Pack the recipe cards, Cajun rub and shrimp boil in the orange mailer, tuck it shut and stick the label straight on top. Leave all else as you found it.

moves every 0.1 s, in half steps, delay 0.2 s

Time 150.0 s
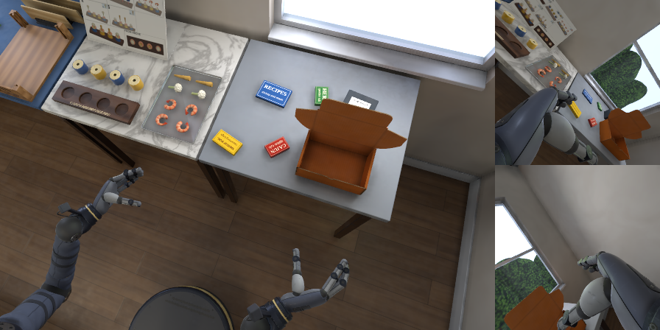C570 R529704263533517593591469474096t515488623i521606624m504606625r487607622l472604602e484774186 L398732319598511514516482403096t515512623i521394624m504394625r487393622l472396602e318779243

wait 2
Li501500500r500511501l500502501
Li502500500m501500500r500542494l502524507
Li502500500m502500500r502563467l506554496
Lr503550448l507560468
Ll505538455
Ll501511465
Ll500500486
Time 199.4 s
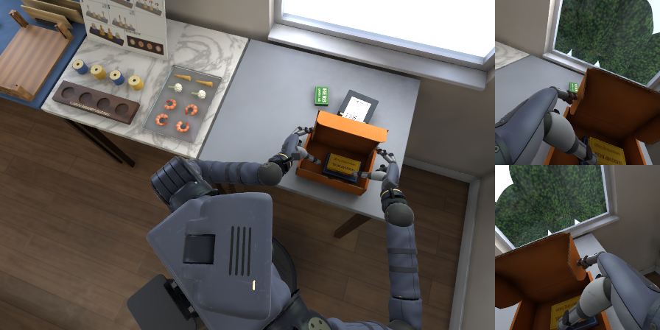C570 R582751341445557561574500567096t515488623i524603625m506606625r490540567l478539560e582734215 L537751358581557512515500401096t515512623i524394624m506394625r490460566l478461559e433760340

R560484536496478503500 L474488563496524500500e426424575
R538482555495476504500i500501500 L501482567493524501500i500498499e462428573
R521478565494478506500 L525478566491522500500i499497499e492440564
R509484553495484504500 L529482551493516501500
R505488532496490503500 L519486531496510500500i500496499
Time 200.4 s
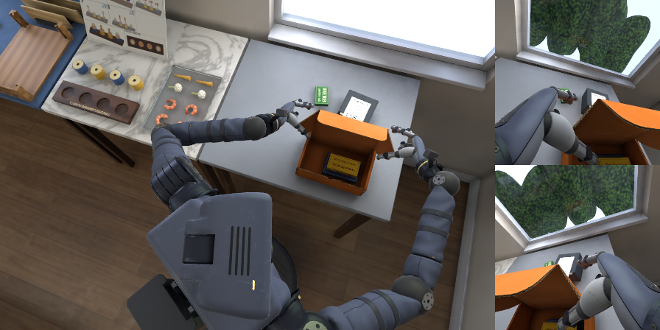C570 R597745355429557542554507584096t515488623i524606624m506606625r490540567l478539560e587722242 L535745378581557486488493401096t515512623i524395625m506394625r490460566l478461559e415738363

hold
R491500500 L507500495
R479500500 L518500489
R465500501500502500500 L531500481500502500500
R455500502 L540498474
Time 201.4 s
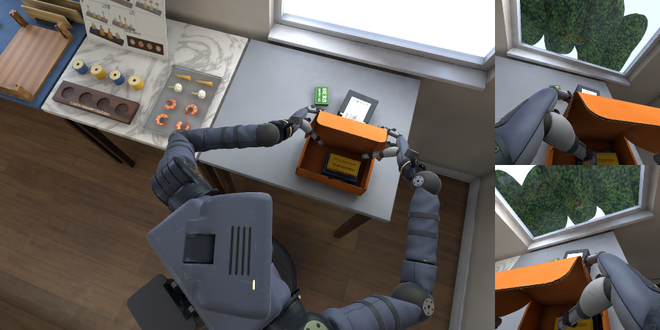C570 R585745356430557542555507583096t515488623i524606624m506606625r490540566l478539560e587723238 L546745371581557485487493401096t515512623i524396625m506394625r490460566l478461559e427745361

R482516474515500494500 L496516470513500493500
R483522465517500494500 L489522466518500492500
R484528463520500493500 L486526463520500493500i500498499
R486532467523500492500 L488530464521500491500i500499500
R484534471523498492500 L489532466521500491500i500498499
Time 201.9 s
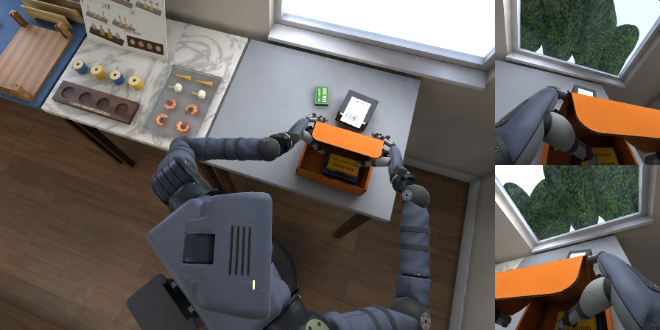C570 R581749350433555549556494583096t515488623i524606624m506606625r490541566l478539560e586728229 L546749365583555492487505401096t515512623i524395625m506394625r490460566l478461559e427749356

R486536472524498490500i499499500r500499500 L489534471524500490500
R489540475524500490500 L490538474524500490500r500501501
R493540480524498490500 L489538478524502490500e473514458
R496538482522496489500 L489536482524504490500e475508468
R508526482515488490500i500499501 L485528489521510496500e468492491
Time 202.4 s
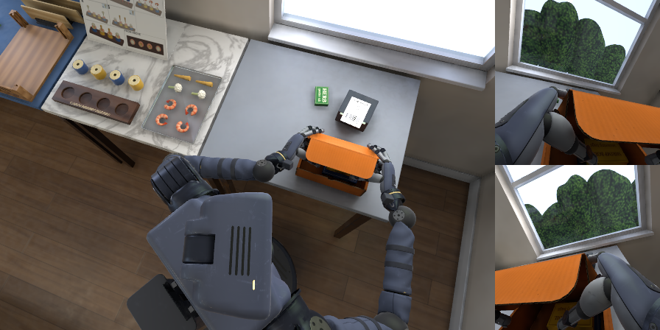C570 R578757344436549559554474580096t515488623i524606624m506606625r490540566l478539560e576741219 L543756358587550501488524404096t515512623i524394624m506394625r490460566l478461559e420755344

R518512480508480490500 L478516495513518501500i500501501
R529498482501474489500 L471500502508524507500
R532490484497474489500 L469492506505528512500r500499499
R540486486495480493500 L474492506501522510500
R549486486497488496500 L483494502502514505500
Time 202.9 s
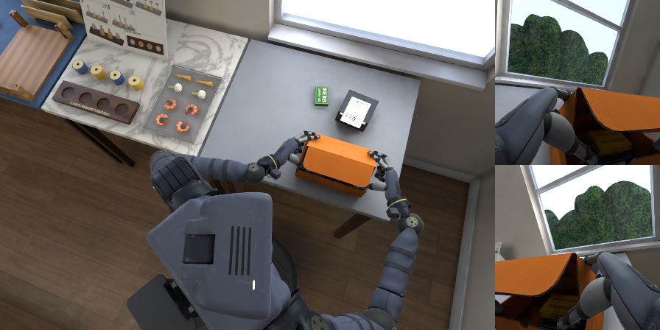C570 R582761338432550554537461584096t515488623i523605624m506606625r490540566l478539560e570747221 L537761355587549496474539412096t515512623i524394624m506394625r490460567l478461559e411751344

R558484487498494499500i500501500 L491496500501506503500m500501500
R561484488
R551486492
R532492495
R515496497
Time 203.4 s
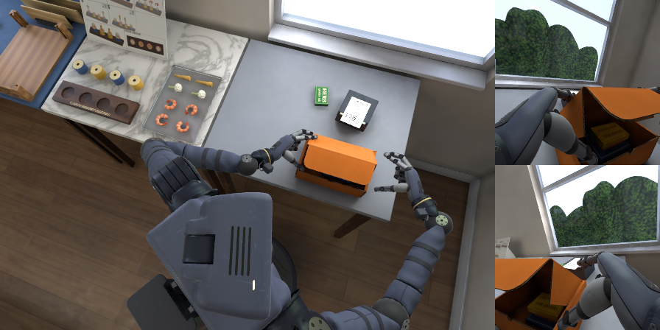C570 R596758335429553547530462587096t515488623i523605625m506606625r490540566l478539560e577740228 L534760355584553488464539415096t515512623i524394624m506393625r490460566l478461559e406742353

hold
Lm500502500
Li499501500
Lm500502501
Rr500500501
Ri499501499m499500500r500499514l501499504 Li500499500
Ri498501499r498511539l501500525
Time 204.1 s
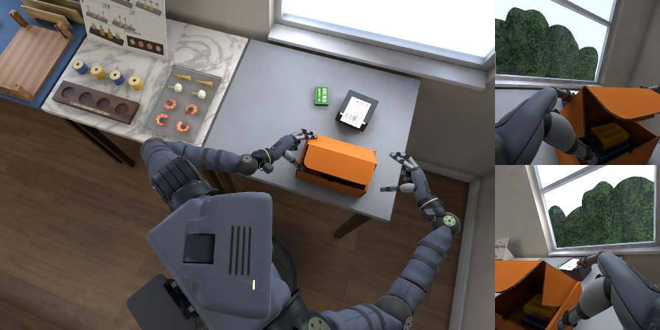C570 R599757334429553547530462588096t515488623i523604625m506606625r490540566l478539560e579738229 L534760355584553489464539415096t515512623i523395624m506393625r490460566l478461559e406742353

Rm498500500r497546553l497524545
Rr496563539l492559538 Li501501500m500502500
Rr499553514l493562515
Rr501522499
Rr501510498l500514494
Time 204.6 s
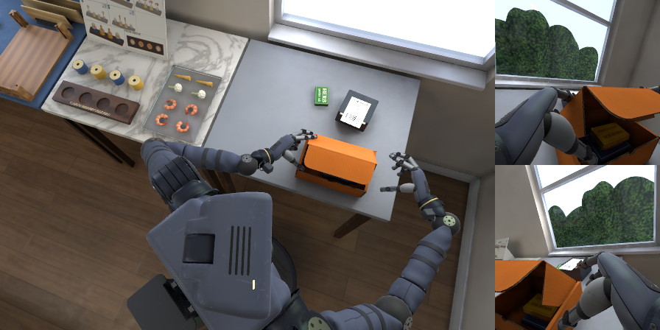C570 R599757334429553547530462588096t515488623i521601626m504606625r487580623l476563607e579738229 L534760356584553489464539415096t515512623i523394624m506393626r490460566l478461559e406742352

R498496499t500504501i500499500m500496500r501499499l500495503
R496484500496502495500t500511501i500491500m500488500r500489500l500494503
R488466500489502487500t500513501m500488500r500489500e521478471
R477438503479504477500t500513500i500494498m500488500r500489500l501494503
R468418505469506469500t500505500i500500499m500495500r500496500
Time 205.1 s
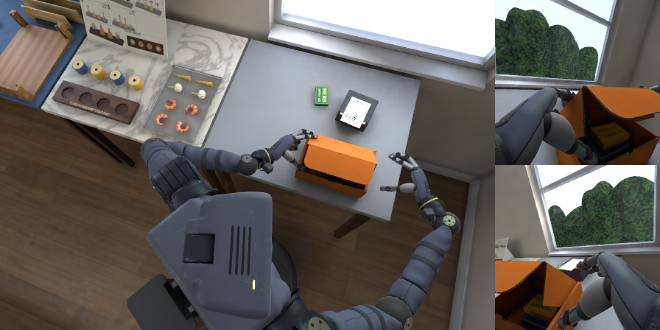C570 R599756334429553547530462588096t515490624i521599626m504604625r488603622l472599605e579738228 L534760355584553489464539415096t515512623i524394624m507393625r490460566l478461559e406742352

R454414509465508464500t500504500i500496500m500495500r500496500l500495502 Lm500503500
R442424513463508463500t500505500i500497500m500499500
R424444522463508463500t500511500i500494500m500498500
R409462527464510462500t500503500i500499500
R397480532464512462500t500497500m500498500
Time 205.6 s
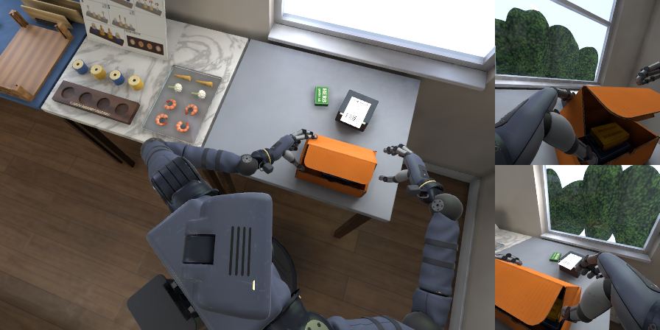C570 R589738336452582531526479594069t515506624i521589625m504589625r488589622l472590609e591720221 L534760355584553489464539415096t515512623i524394624m507394625r490460566l478461559e406742352

R397494532465512464500m500499500 Lm499502501
R413510529471512470500
R435524521477510476500
R465532510487504486500
R486536504494500494500
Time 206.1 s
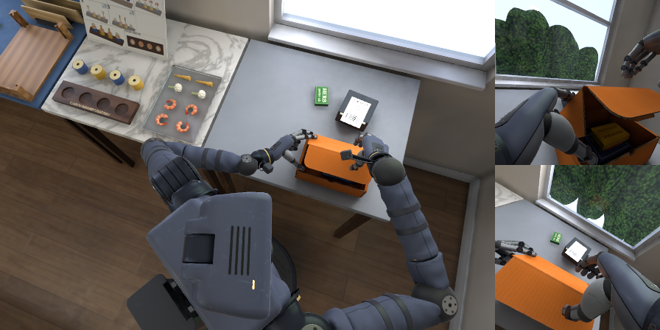C570 R565735342484599506532499595066t515506624i521588625m504588625r488589622l472590609e593707242 L534760355584553489464539415096t515512623i524394624m506394625r490460566l478461559e406742352

R499538502498500499500
R503536504
R502534505503500499500
R502530505
R503522504503500499500
